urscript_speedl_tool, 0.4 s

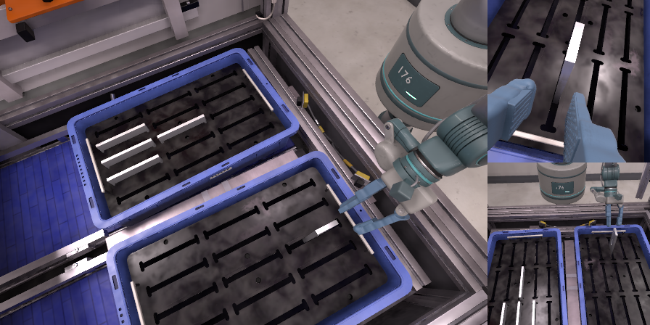R 201 539 123, -58 76 -28, -43 1 90, 33. Camera 1460, -4 91 41, 100 4 0

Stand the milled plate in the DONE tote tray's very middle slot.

speedl(in_tool([0.006, 0.000, 0.059, -0.02, 0.00, -0.02]), a=5)
rq_move(162)
